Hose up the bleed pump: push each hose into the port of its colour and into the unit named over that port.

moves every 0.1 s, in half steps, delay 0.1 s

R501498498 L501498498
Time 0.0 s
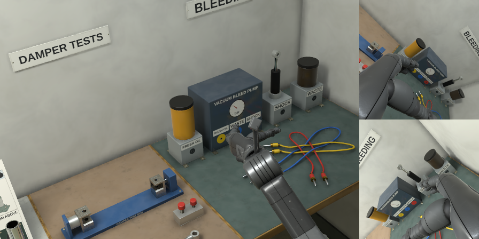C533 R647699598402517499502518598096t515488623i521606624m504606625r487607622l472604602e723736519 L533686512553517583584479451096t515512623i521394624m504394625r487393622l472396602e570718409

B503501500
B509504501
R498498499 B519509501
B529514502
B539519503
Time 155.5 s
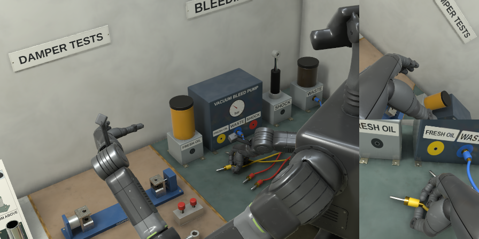C533 R522783591460590486483508598003t517534604i520562604m507543571r490540563l479539557e622734550 L442686529549517585587479454096t515512623i521394624m504394625r487393622l472396602e483718428

R493500491503482504500t499487503i497511505r500500502
Rt500495501i498506502r500500501l500500501
R500500498
Rt500502500i499502501
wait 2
R498500500t500504500i500496500
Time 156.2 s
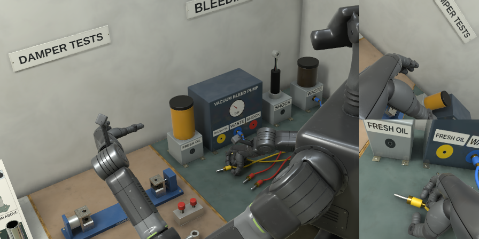C533 R521783589459590484473505596017t517525606i517570608m507543574r490540566l478539560e624733552 L442686529549517585587479454096t515512623i521394624m504394625r487393622l472396602e483718428

R494500499i501495500
R492500499t501504500
R492500499i501495500
Ri500496501
R498500500500498500500t500502500i500496501
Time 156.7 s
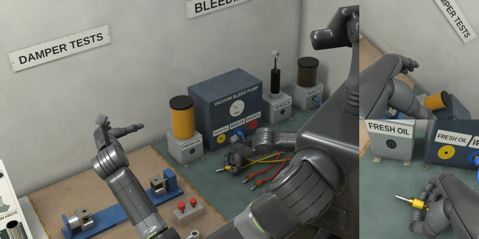C533 R520783590459590484473505596008t518530607i518562608m507543574r490540566l478539560e622733552 L442686529549517585587479454096t515512623i521394624m504394625r487393622l472396602e483718428

Rt499503500i500495500
R500500498t500503500i501495500
Rt500504500i500500501
Rt500502500i500502500
Rt501504497i501496498r500500499l500500499
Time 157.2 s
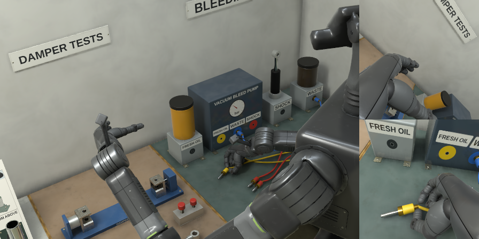C533 R520783590459590483472505596003t517533607i518559608m507543574r490540566l478539560e623733553 L442686529549517585587479454096t515512623i521394624m504394625r487393622l472396602e483718428

Rt501508495i502489495m500500497r500500497l501500497
Rt502513492i503485492
Rt502511494i502489494m500500497r500500497l501501497
Rt501509496i502491496m500500497r500500497l501501497
Rt500504499i501495499m500500497r500500497
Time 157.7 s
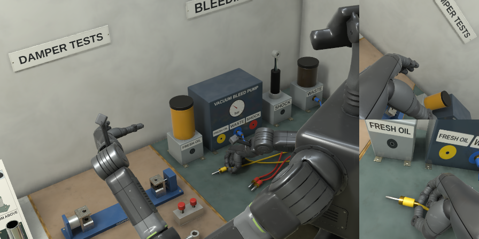C533 R520783590459590483472505596000t518537605i519553606m507543570r490540562l479540556e623733553 L442686529549517585587479454096t515512623i521394624m504394625r487393622l472396602e483718428

Rm500500497r500500497l500500498
Rt500507497i501494497m500500497r500500497l500500498
Rt501506497i501494497m500500497l500500498
Rt501507497m500500497r500501498l500501498
Rt501509496i501492496m500500497r500501498
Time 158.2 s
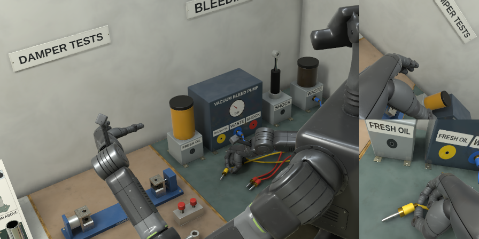C533 R520783590459590483472505596000t518536606i519553607m507544566r490540558l479540553e623733553 L442686529549517585587479454096t515512623i521394624m504394625r487393622l472396602e483718428

Rt501508497i501493497m500501498l500501499
Rt501507497i501494497r500501499l500501499
Rm500501499
Rr499501499
Rr499501499
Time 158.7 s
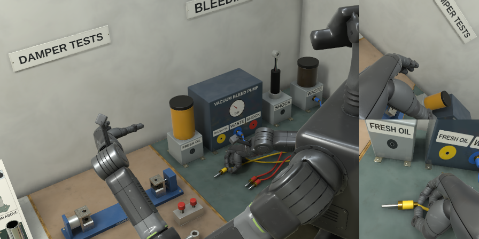C533 R519783590459590483472505596000t517536606i519553607m507545563r490542556l478542551e622733553 L442686529549517585587479454096t515512623i521394624m504394625r487393622l472396602e483718428

Rr499502499
hold
hold
hold
hold
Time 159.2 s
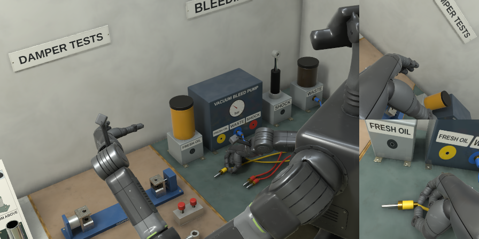C533 R519783590459590483472505596000t517536606i519553607m507545563r489543556l478542551e622733553 L442686529549517585587479454096t515512623i521394624m504394625r487393622l472396602e483718428

hold
hold
hold
hold
hold
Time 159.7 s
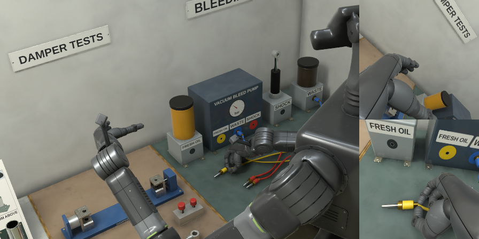C533 R519783590459590483472505596000t517536606i519553607m507545563r489543556l478542551e622733553 L442686529549517585587479454096t515512623i521394624m504394625r487393622l472396602e483718428

hold
hold
hold
hold
hold
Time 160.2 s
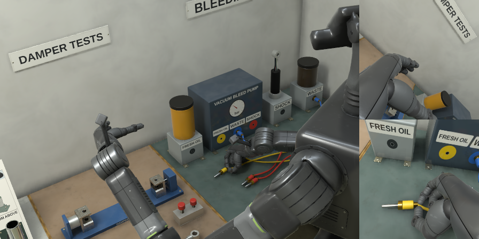C533 R519783590459590483472505596000t517536606i519553607m507545563r489543556l478542551e622733553 L442686529549517585587479454096t515512623i521394624m504394625r487393622l472396602e483718428

hold
hold
hold
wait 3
Rt501505498i501496498m500500502r500499501l500500501
Rt500498501i499505500m500499506
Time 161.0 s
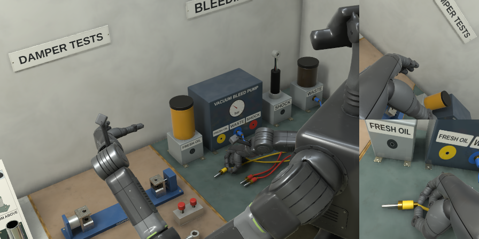C533 R519783590459590483472505596000t517536606i519553607m507545563r489543556l478542551e622733553 L442686529549517585587479454096t515512623i521394624m504394625r487393622l472396602e483718428

Rt500492500i499512500m500498508r501497506l501498504
Rt500490501i498513500m499499505r500498506l501497507
Rt500492501i499511500m499500503
Rt500497500i499508501m500501504r500500502
Rm500500504r500500502l500500502
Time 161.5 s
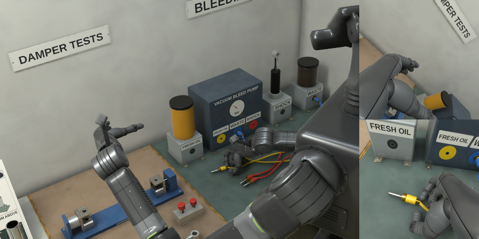C533 R519783589459590483472505596013t517527607i518567607m506543571r490540563l479539558e622733553 L442686529549517585587479454096t515512623i521394624m504394625r487393622l472396602e483718428

Rm500500503r500500502
R500500498500496500500i499502501r500500502
R497498496502488502500r500500502
R491498493502476502500i500501501e507480529
R487498490502466502500i500500501
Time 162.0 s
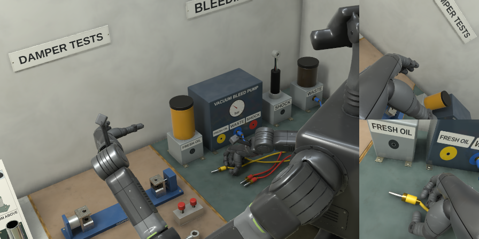C533 R519783589459590482468504595015t517527606i517570608m506543574r490540566l478539559e623732555 L442686529549517585587479454096t515512623i521394624m504394625r487393622l472396602e483718428

R485498490504460502500i500499501
R485500488503458504500i500498501
R485500488503464504500
R491500493502472504500i500498500
R493502491500482502500
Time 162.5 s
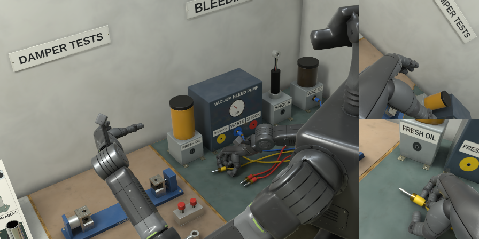C533 R516783587464589474442501582014t517527606i517568608m506543574r490540566l478539559e623726563 L442686529549517585587479454096t515512623i521394624m504394625r487393622l472396602e483718428

hold
hold
hold
Rt500503500i500496500
Rt500504500i501495500
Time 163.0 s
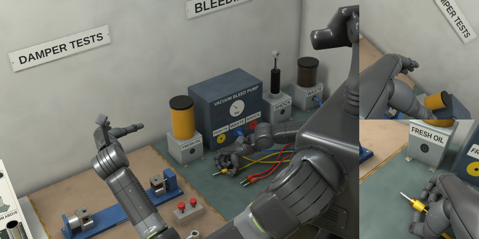C533 R515783586465589471436500577013t517527606i517566608m506543574r490540566l478539559e623724565 L442686529549517585587479454096t515512623i521394624m504394625r487393622l472396602e483718428

Rt500504500i501495500
Rt500503500i501495500
Ri500495500
Ri500497500
Rt500502498i500496498m500500499r500500499
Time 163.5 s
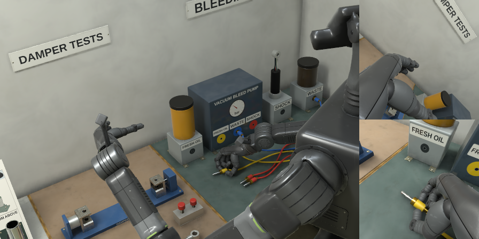C533 R515783586465589471436500577006t518530607i518560608m506543574r490540566l478539559e623724565 L442686529549517585587479454096t515512623i521394624m504394625r487393622l472396602e483718428

Rt501508496i502492495m500500497r500500497l501501498
Rt501513493i502488492
Rt501507497i502492496m500500497r500500497l501501497
Rt500505499i501493498m500500497r500500497
Rt500507498i501492497m500500497l500500498
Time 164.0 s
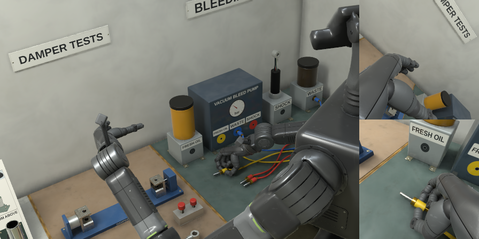C533 R515783586465589471436500577003t518533605i519559607m506543570r490540562l479540556e623724565 L442686529549517585587479454096t515512623i521394624m504394625r487393622l472396602e483718428

Rt500505498i501494498m500500497r500500497l500500498
Rm500500497l500500498
Rm500500497r500501497l500501498
Rm500500497r500501497l500501498
R500496498t500506497i501493497m500500497l500501498
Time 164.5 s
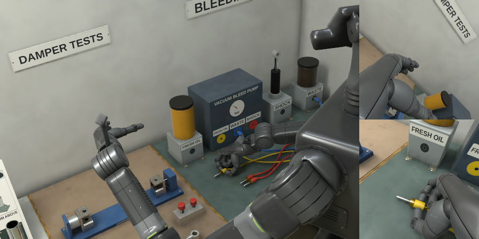C533 R515783586465589471436500577003t518533606i519559607m506544566r490541559l478541553e623724565 L442686529549517585587479454096t515512623i521394624m504394625r487393622l472396602e483718428

R500490498m500501498r500501498l500501498
R500482498500508500500i501492496
R500472498498520500500m500501499r500501499
R498468496496534498500r499502499
R498466496496544498500
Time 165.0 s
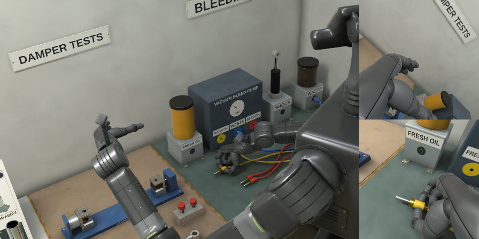C533 R515779586463589474445502584003t518533606i518559608m506545563r490542556l478542551e623726562 L442686529549517585587479454096t515512623i521394624m504394625r487393622l472396602e483718428

R495470495496548498500t501507496i502491495
R492474497496550498500t501509495i502489494
R488478497494550497500t501511494i502488493e459530459
R486480496494550499500t502513493i503486492e450526462
R482482496494550499500t502514492i503485490e444524461
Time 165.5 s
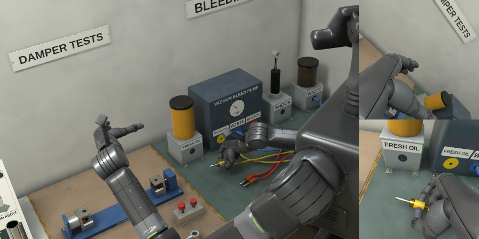C533 R513774586456589486483507598003t517534605i518559607m506545563r489543556l478542551e616734552 L442686529549517585587479454096t515512623i521394624m504394625r487393622l472396602e483718428

R480486496494550499500t502515492i503484490e437522458
R480490496494550499500i503484490e432516460
R481492494494550499500e430512459
R478494495496550502500e430506465
R478496495496550502500e431496484
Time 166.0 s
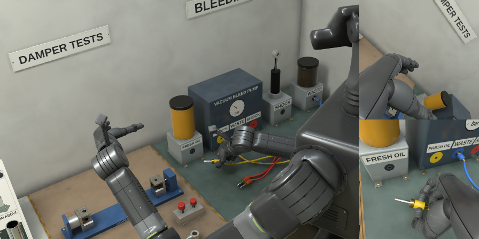C533 R509772586454589499520511597002t516534605i520558607m506545563r489543556l478542551e604738544 L442686529549517585587479454096t515512623i521394624m504394625r487393622l472396602e483718428

R476498495496550502500e435486504
R478498497494550501500e434480510
R478498499494550503500t504515492e430482496
R478498501496550503500t505513493i502486492e428482481
R477500503496550503500t504511494i501488493
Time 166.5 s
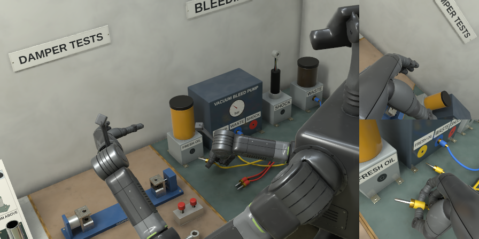C533 R503772587455588516561516578002t517535605i519559607m506545563r489543556l478542551e585734541 L442686529549517585587479454096t515512623i521394624m504394625r487393622l472396602e483718428

R473500503496548503500t503510495
R471498505497544506500t500510495i503484491
R471496509497540506500t500511495i504481489e434464498
R477496509500528504500t500511494i504480487e452466510
R483494508500512502500e472476517
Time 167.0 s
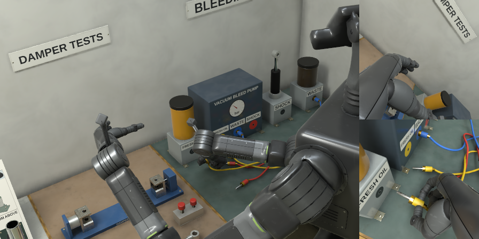C533 R498773590461587529584521551001t519537604i518561609m506545563r489543556l478542551e570728539 L442686529549517585587479454096t515512623i521394624m504394625r487393622l472396602e483718428

R490496503i504481487e489488511
Rt502512495i503484490
Rt503513494i504483489
Rt503514493
hold
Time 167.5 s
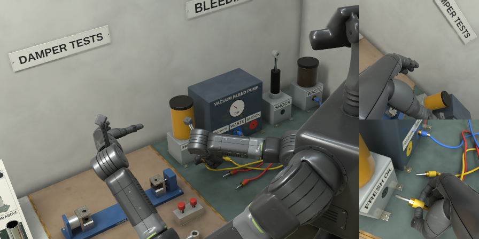C533 R497773590461587530584521550002t518535605i518559608m506545563r489543556l478542551e569726540 L442686528549517585587479454096t515512623i521394624m504394625r487393622l472396602e483718427

R502498500
hold
hold
hold
hold
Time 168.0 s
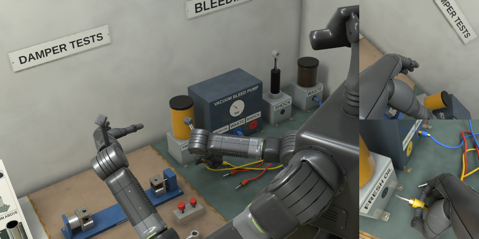C533 R497773591461587529584521550002t518535605i518559608m506545563r489543556l478542551e569726540 L442686528549517585587479454096t515512623i521394624m504394625r487393622l472396602e483718427

hold
hold
hold
hold
hold
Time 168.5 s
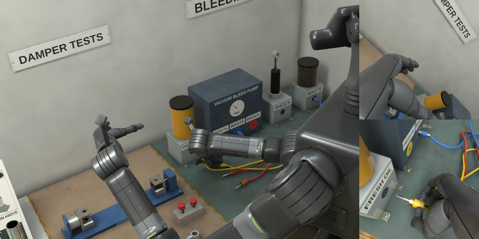C533 R497773591461587529584521550002t518535605i518559608m506545563r489543556l478542551e569726540 L442686528549517585587479454096t515512623i521394624m504394625r487393622l472396602e483718428

hold
hold
Rt503513494i504483488
hold
hold
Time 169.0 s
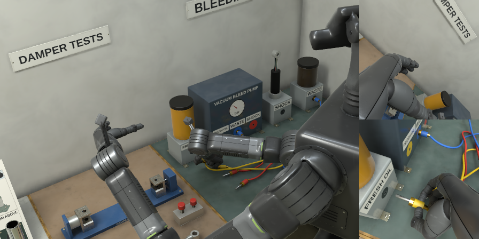C533 R497773591461587529584521550002t518535605i518559608m506545563r489543556l478542551e569726540 L442686528549517585587479454096t515512623i521394624m504394625r487393622l472396602e483718427

hold
hold
hold
hold
hold
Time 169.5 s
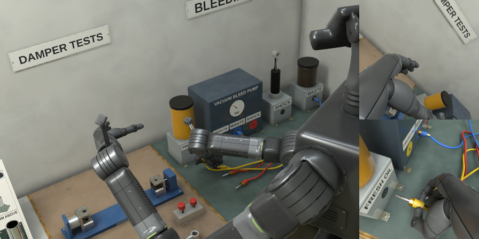C533 R497773591461587529584521550002t518535605i518559608m506545563r489543556l478542551e569726540 L442686528549517585587479454096t515512623i521394624m504394625r487393622l472396602e483718427

hold
hold
hold
hold
hold
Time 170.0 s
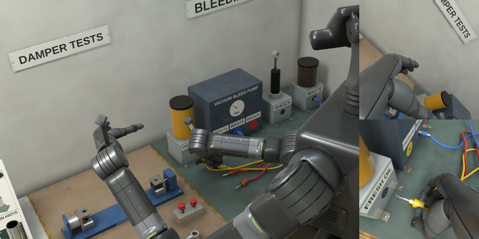C533 R497773591461587529584521550002t518535605i518559608m506545563r489543556l478542551e569726540 L442686528549517585587479454096t515512623i521394624m504394625r487393622l472396602e483718427

hold
hold
hold
hold
hold
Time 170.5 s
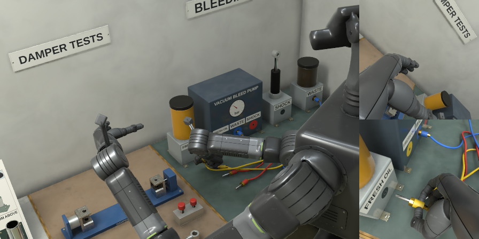C533 R497773591461587529584521550002t518535605i518559608m506545563r489543556l478542551e569726540 L442686528549517585587479454096t515512623i521394624m504394625r487393622l472396602e483718427

hold
hold
hold
hold
Rt502513495i504482487
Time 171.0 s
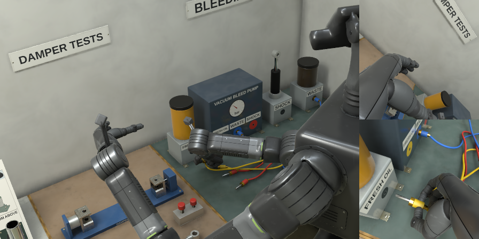C533 R497773591461587529584521550002t518535605i518559608m506545563r489543556l478542551e569726540 L442686528549517585587479454096t515512623i521394624m504394625r487393622l472396602e483718427

hold
R502498502
R500498504498502498500
R500496498500500500500
R497494494
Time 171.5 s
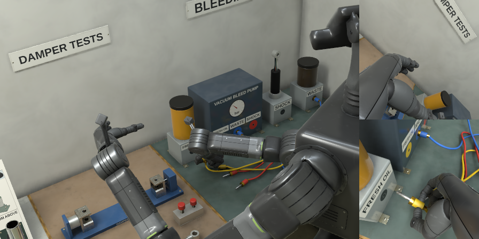C533 R498773592462588529585520549003t518534606i519558607m506545563r489543556l478542551e569726541 L442686529549517585586479454096t515512623i521394624m504394625r487393622l472396602e483718428

R497494492500498502500t502515493i504483489
hold
R495496495
hold
hold
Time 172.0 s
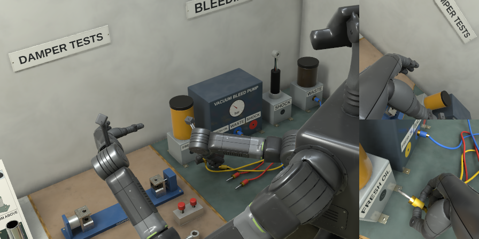C533 R498773591461588529584521550002t520534606i518558607m506545563r489543556l478542551e569726541 L442686529549517585587479454096t515512623i521394624m504394625r487393622l472396602e483718428

hold
hold
R490494501500498500500
R485492506
R488494513t501515492i504484489
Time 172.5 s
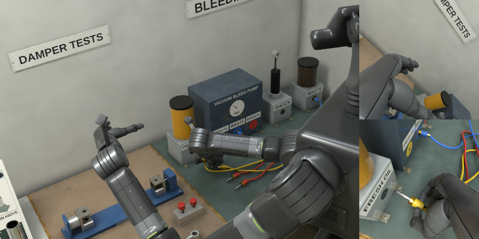C533 R496773592461588528584521550003t518533607i519558607m506545563r489543556l478542551e568725541 L442686528549517585587479454096t515512623i521394624m504394625r487393622l472396602e483718427

R492496515
hold
R498496504
hold
R498496498500500500500
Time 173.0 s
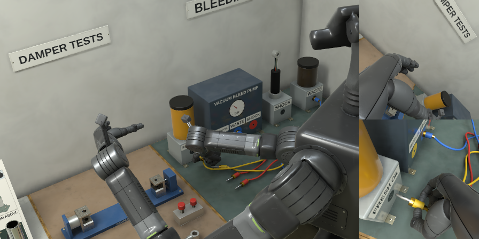C533 R495773594461588528584521550003t518534607i519558606m506545563r489543556l478542551e566724542 L442686529549517585587479454096t515512623i521394624m504394625r487393622l472396602e483718427

hold
hold
hold
R500498498498502500500
R498500498496502498500
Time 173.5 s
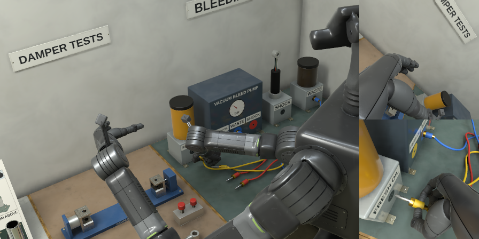C533 R495773594462588528584521550002t517534607i519558606m506545563r489543556l478542551e566723542 L442686529549517585587479454096t515512623i521394624m504394625r487393622l472396602e483718427

R496502498491500495500
R494506499485500492500e476470517
R494506501483500490500t502515491i503484491
R493502505487502492500e476462519
R493500505
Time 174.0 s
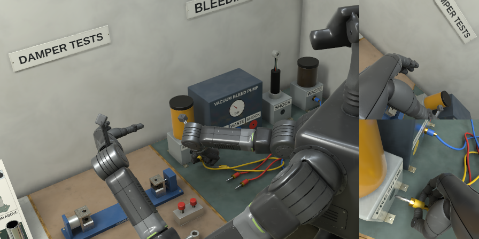C533 R494775594467592519586521547002t517534606i519558606m506545563r489543556l478542551e561718545 L442686529549517585587479454096t515512623i521394624m504394625r487393622l472396602e483718428

R495498505e488480515
R497496506
R501492506504500500500t504513493i502486491
R501490508506500503500t505515492i502484490
R501492508505502505500
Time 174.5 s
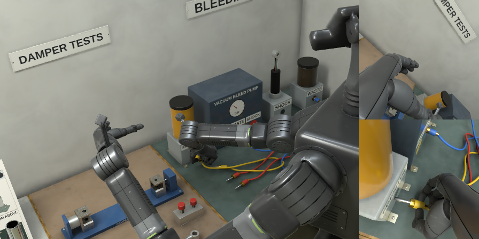C533 R493774595467592520586520547002t515534606i519558607m506545563r489543556l478542551e560716547 L442686528549517585587479454096t515512623i521394624m504394625r487393622l472396602e483719427

R499496508
R497496508500500500500t506515492
R502498500
hold
hold
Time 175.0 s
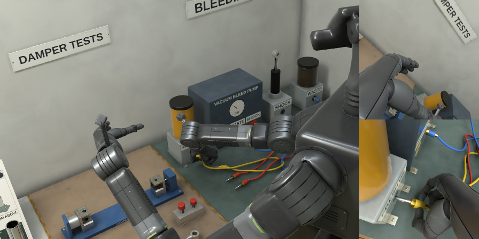C533 R494775596466592521586521547002t517535605i519559607m506545563r489543556l478542551e561716547 L442686529549517585586479454096t515512623i521394624m504394625r487393622l472396602e483718428

R498494500
hold
hold
R504494498
R507496495
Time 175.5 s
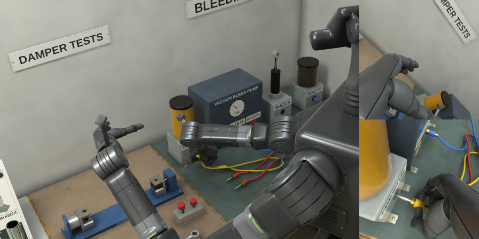C533 R493774595466592521586521547002t518535605i519559607m506545563r489543556l478542551e561716547 L442686528549517585587479454096t515512623i521394624m504394625r487393622l472396602e483718428

R509498491
R509498489
hold
hold
R504498498
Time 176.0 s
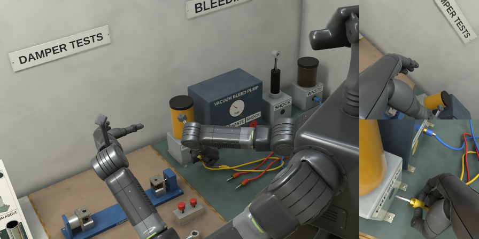C533 R495774594466592521586520547002t518535605i519559607m506545563r489543556l478542551e563718546 L442686528549517585587479454096t515512623i521394624m504394625r487393622l472396602e483719427

hold
hold
Rt503513494i502485491
R500498500498502500500t504514493i503483490
R498498502496506500500
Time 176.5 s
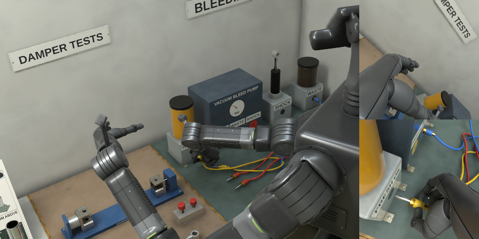C533 R495774593467592521586520547002t518534606i519558607m506545563r489543556l478542551e563718546 L442686528549517585587479454096t515512623i521394624m504394625r487393622l472396602e483719427

R496498503492510497500i503484490
R495500507493512495500t503515492
R495498509493512495500
R497496508e477466509
R499494506500502500500e493482511
